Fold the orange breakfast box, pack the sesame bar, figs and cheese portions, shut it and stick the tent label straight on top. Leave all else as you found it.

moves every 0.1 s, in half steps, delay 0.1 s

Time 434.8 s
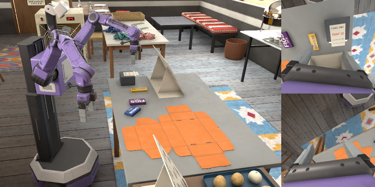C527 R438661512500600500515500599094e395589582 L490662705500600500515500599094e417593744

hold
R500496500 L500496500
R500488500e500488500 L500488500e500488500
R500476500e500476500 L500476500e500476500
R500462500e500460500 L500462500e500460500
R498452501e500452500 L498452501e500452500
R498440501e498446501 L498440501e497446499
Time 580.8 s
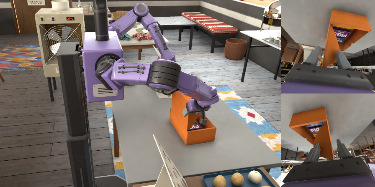C527 R562663520485577563403500476056e520580438 L549663574516577438597500524056e502567656

R526504416 L484504573
R520504441 L484504585
R512506469 L484504585
L490504560
hold
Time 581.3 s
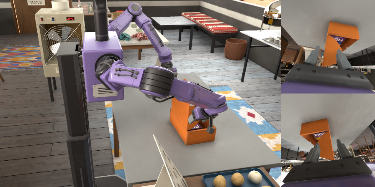C527 R566663507485576563403500476056e516582434 L545663591516576437597500524056e490569667

hold
R508504498 L504504500
hold
hold
hold
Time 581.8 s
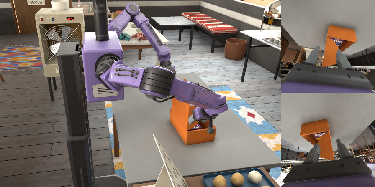C527 R566663507484577562403500476056e516582434 L544663592515577438597500524056e490569667

R505504501
hold
hold
hold
hold
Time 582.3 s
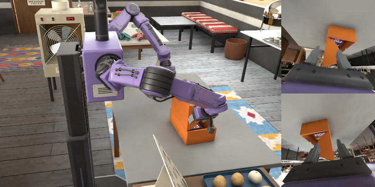C527 R566663507485577562403500476056e516582434 L544663592516577438597500524056e490569667

R506456510485500498500 L535520512509498504460
R506408525470500493503 L566538516519498505460
R505378546459500490500 L591562503526500508460
R500388566454500490500 L592578482527500507484
R495406587454500490500 L582594462527500507500
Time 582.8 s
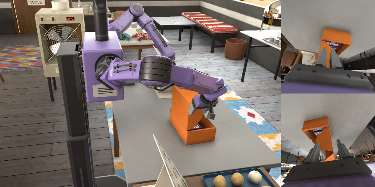C527 R565648512488587548403501475056e516566441 L554670593513583446597501524000e504569656

R489426602454500490503e495380611 L567596452526500505500
R482454616456500489500 L541570463518500503500
R475478625456500489500 L521536480
R469498634458500488500
R467508630460500492500
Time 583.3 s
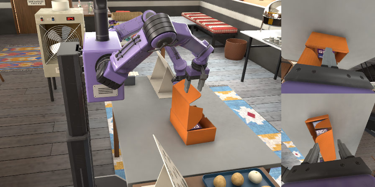C527 R562635536496599515403500476059e519545475 L565685586510591459597501524000e516575640

R476512592473500493500
R491508543
hold
L506502494
R503502498
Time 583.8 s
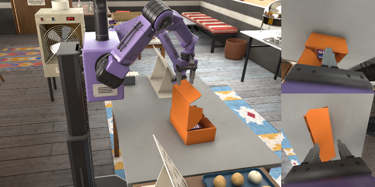C527 R557636551500600499403500476059e519542491 L565685586510590459597500524000e516574640

hold
hold
hold
hold
hold
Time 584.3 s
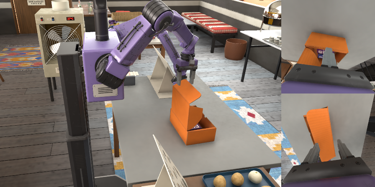C527 R557636551500600500403500476059e519543491 L565685586510590459597500524000e516574640

hold
hold
L503504501
hold
hold
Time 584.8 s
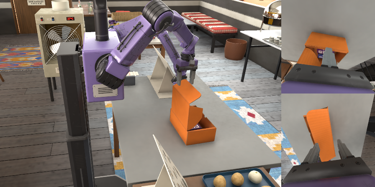C527 R557636551500600500403500476059e519543491 L565685586510590459597500524000e516574640

hold
R504528502 L502516496
R504552502 L500528496
R504572502 L501536497
R504570502 L502532499
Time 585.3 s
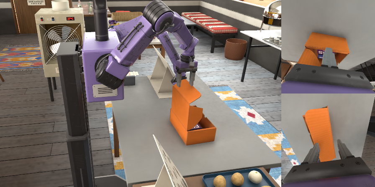C527 R557641551500600500403500476059e522545493 L564687586510590459597500524000e517577640

R504570502 L504520500
R504564502
R520552506
R538538509500500500497
R553532515500500500497
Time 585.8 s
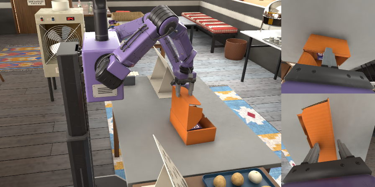C527 R559654551501600500403501476058e527550498 L564689586511590458597500525000e518578640

R559536516
R566552516
R571570518501500502506e533548520
R566582516e533554520
R552586513500500500507e526550519
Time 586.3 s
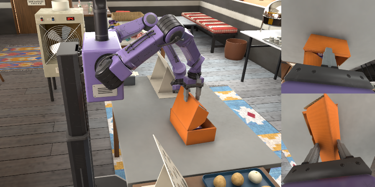C527 R571664554500600500403500476063e536563503 L564689586511590458597500525000e518578640

R536580509
R525570506499500498503
R518558506
R515546505
R518536506
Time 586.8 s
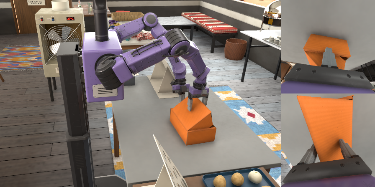C527 R578678556500600500403500475073e540574506 L564689586511590458597500524000e518578640

R522534505502500499510
R525540506
R525540506
R523540507501500497503
R520534506
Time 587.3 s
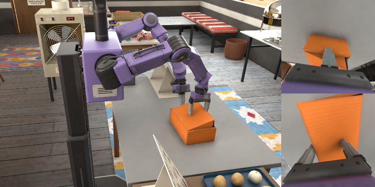C527 R581685557499600500403499476087e542581508 L564689586511590458597500524000e518578640

R515528505
R512520504
R509514504
hold
hold
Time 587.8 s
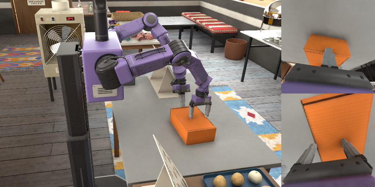C527 R582689557500600500403500475086e542584509 L564689586511590458597500524000e518578640

hold
R508476502 L489478513500490507500
R503448498 L475448529499476517500e460416508
R477440470 L453438542497454530500e447402513
R442458435500500500460 L435452547494436541534
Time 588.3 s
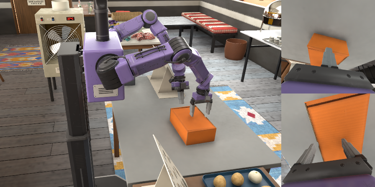C527 R582682556500600500403500475086e541577507 L560682590508591459593508537000e514570641

R418476407498500501460 L425470546493426546500
R414484397498500501460 L425474546492422549500
R417486401499500503460 L426476547493422551500
R420486406499502503460 L426476547493422551500
R421486408499502503460 L421478548493422551500
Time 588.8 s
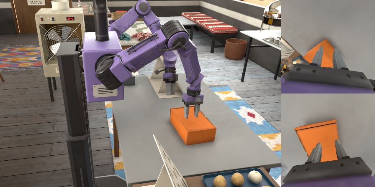C527 R563677534501600500403501476013e534558493 L543675600501590456549538579034e504558645

R422486409498500501487e441426445 L419480547492422552500
R422486409e436432445 L411484549490426557500
R428488415e436438452 L403490549486432562500
R450494441499500503500e447452471 L397494551482436567500
L394498553480438568500
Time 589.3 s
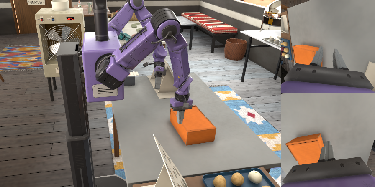C527 R546673515501600500403501476000e524548482 L522671611489584446481552584034e494553651

R497502495 L395500559480438568500
L398502567482438567500
L403504582486438569500
L408506595489440570500
L412508609492442572500
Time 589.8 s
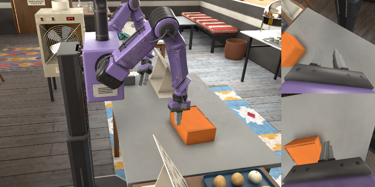C527 R545673514500600500403500476000e524547481 L499671627481567428423535553034e489556659

L416510616492442572500
L421510620492444572500
L423512619491444571500
L426512617492448568500
L431514614492450568500
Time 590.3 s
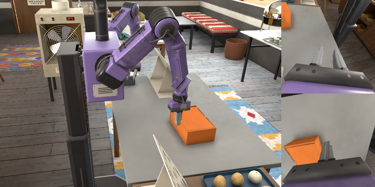C527 R545673514500600500403500476000e524547481 L481673653483552416401488513034e488568668

L440514609488456566500
L447516605487458564500
L452518602485462560500
L454518598486464558500
L458518593487466555500
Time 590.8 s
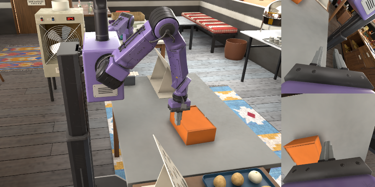C527 R545673514500600500403500476000e524547481 L469675676490536407419444487034e478587680

L463516586490470548500
L474512560494480532500
L486508532496490516500
L499506510
hold
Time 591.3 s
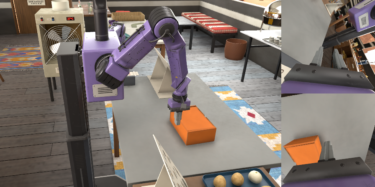C527 R545673514500600500403500476000e524547481 L463677687496529404436426480034e467599684

hold
hold
hold
L501506506
L501506506
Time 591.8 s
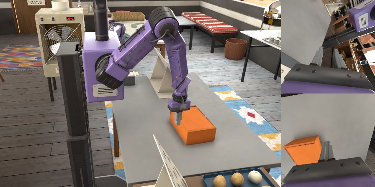C527 R545673514500600500403500476000e524547481 L463677687496529404436426480034e467599684

L501506506
hold
hold
B499500501
B495500508
B487500522
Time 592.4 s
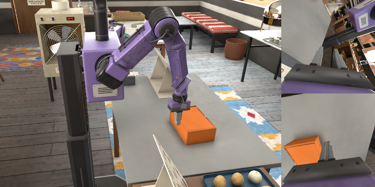C527 R545673514500600500403500476000e523547482 L462677687496529404436426480034e465600684

B476499539
R498498504 L494504506 B467498554
B460498565
R499500503 L493504504 B456497571
B454497574
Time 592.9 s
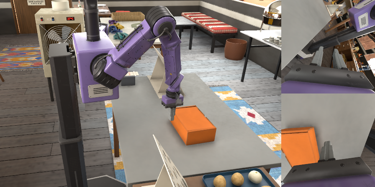C527 R535673529500600500409500460000e518547493 L424677685512529405440426469034e422599681

B455497574
L502492485 B457497568
R497498476 L499480468 B462497560
B469498547
R500500493 L506490480 B479499531
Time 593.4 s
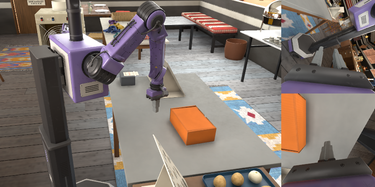C527 R516673545500600500421500438000e508545504 L370677669536530411450426455034e373596666

L511502503 B489499515
L505514520 B499499508
R500502516 L500512519 B505500512
B508500524
L499492491 B511500536
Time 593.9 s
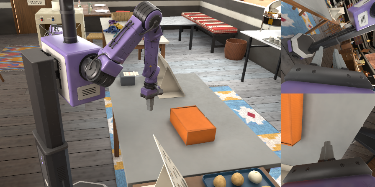C527 R514673551500600499425500434000e507545510 L361678666541529413452426453034e364598663

R500500493 B515500546
B519500555
L498506508 B521501564
R500500507 B523501572
B525501578
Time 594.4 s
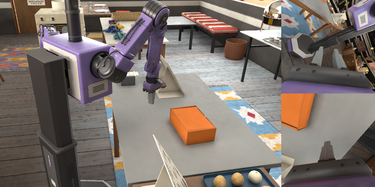C527 R516673574500600500438500421000e517545536 L344677660555529422462426445034e347598657

B527502582
B529502587
R510506497 B530502588
B529502587
L531482479 B528502586
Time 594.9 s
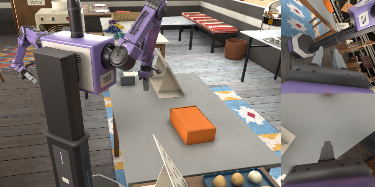C527 R508672613501600499463499407000e525546574 L318679648576529441479426437034e326595646

L533480470500500500500 B528502586
L528488481 B526502580
L524496493 B523502573
L520498498498502497500e486538488 B520502564
L524494493498502497500 B517502554
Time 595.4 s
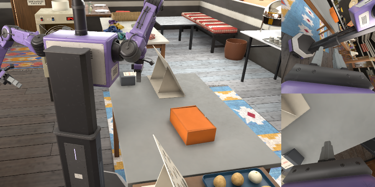C527 R494673645500600499489500401000e520546612 L303677627589530464498426433034e310593631

L527492491 B514501543
R507500496 L525492494 B511501532
B507501521
R497500502
R497500502 L504502500 B502501498
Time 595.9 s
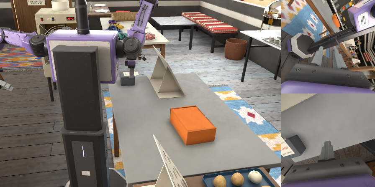C527 R485673658500600500502500400000e514546627 L299676615592529475506426433034e304594622

L506500499 B502501490
R504502500 L509498499 B503501482
B504501475
B506501468
B507501461
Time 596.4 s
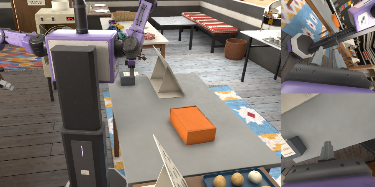C527 R488673657501600500497500400000e518546623 L299677624591528471502426433034e308594632

R512506500 L527492498500502500500 B508500454
R513504499 B509500447
L528492497 B510500442
B511500436
L521496496 B512500431
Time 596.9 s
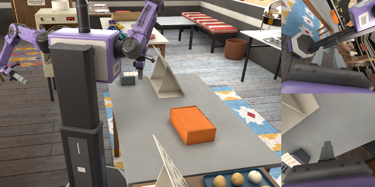C527 R504673649500600500479500402000e528546609 L313677651584529455490426434034e324593660

B513500425
R507504500 B514500421
L523494491499502498500 B514499417
B515499413
B516499410
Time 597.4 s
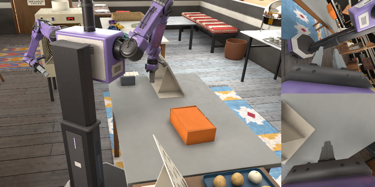C527 R524673633500600500454500411000e537546587 L340677686569529434473426439034e354593692

R504502500500502500500 B516499409
B516499408
B516499407
B516499407
B516499408
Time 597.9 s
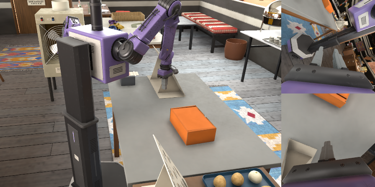C527 R541673608500600499428500430000e539546561 L382677716545529415455426451034e397593717

R504502500 B517498409
L510508505 B517498412
L506520534 B516498417
L498524539 B514498422
R497498511 L493514523502498499500 B513498425
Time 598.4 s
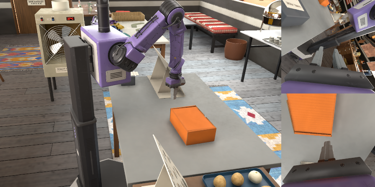C527 R550673580499600500410499456000e534547541 L432676729517528405442425468034e441599728

L497500502 B512498430
B511498436
B510499442
B509499449
L499512514 B508499455
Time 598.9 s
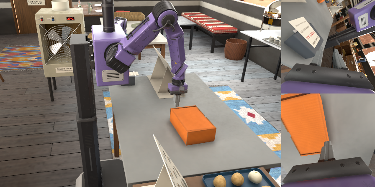C527 R550673556500600500402500478000e526547524 L469676730495530405436426480034e477599727

R500500504 L501508509500500500500 B506499461
L501504502 B505499468
B504499475
R505502501500498500500 B504499482
B503499488
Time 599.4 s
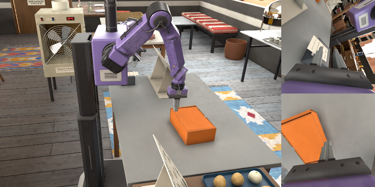C527 R547673546500600500401500489000e521547516 L487676728484530406434426488034e492599724

L502508508
L503506505
hold
hold
hold
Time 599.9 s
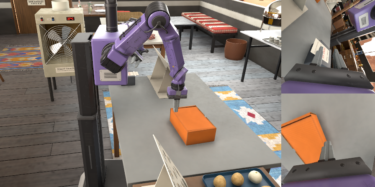C527 R547673545500600500401500490000e521547516 L490677728483530406434426489034e494600724

hold
hold
hold
hold
L523512484 B500500500
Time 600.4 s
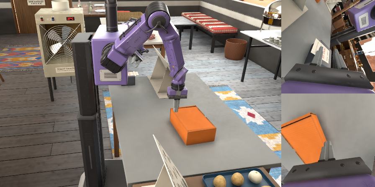C527 R547673545500600500400500490000e521547516 L490677728482530406434426489034e494600724

L542520465500498500500
L556532457
R504504500 L553540463
L537548473
L520550483
